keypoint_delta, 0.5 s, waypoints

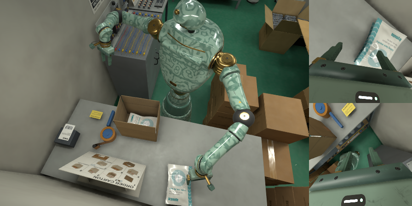R -338 793 766, -17 96 -20, -77 0 64, 50. L 228 1006 48, 3 95 -31, -99 -2 -13, 104. Base. Camera 1148, -2 87 49, 100 2 0

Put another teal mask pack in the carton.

R499500500 L500500500 B482571396
